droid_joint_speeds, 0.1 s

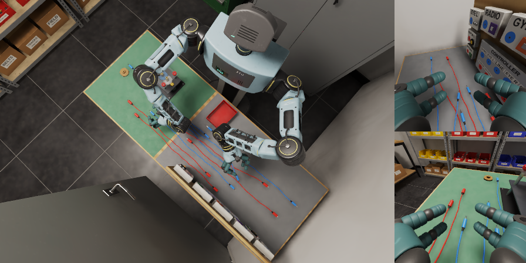R joints 89 18 -131 96 68 -110 -103, 430 -273 961, 11 -88 -46, -99 -13 0, 44, tips 19 -29 113, 19 31 116, -19 31 116, -19 -31 116. L joints 113 29 -133 123 60 -108 -118, 452 275 1082, 44 76 -47, 86 -50 0, 43, tips 19 29 113, 19 -31 116, -19 -31 116, -19 31 116. Torso joints 800. Base. Camera 539 92 2213, -12 -8 -99, -54 84 0

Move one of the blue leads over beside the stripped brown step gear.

[-0.30, -0.08, -0.04, -0.44, -0.05, 0.15, -0.01, 0.70, 0.000, -0.013, 0.017, 0.000, -0.025, -0.004, 0.000, -0.025, -0.004, 0.000, 0.025, -0.004, 0.00, 0.00, 0.00, 0.00, 0.00, 0.00, 0.00, 0.70, 0.000, 0.013, 0.010, 0.000, 0.015, -0.005, 0.000, 0.015, -0.005, 0.000, -0.015, -0.006, 0.000, 0.000, 0.000, 0.00]
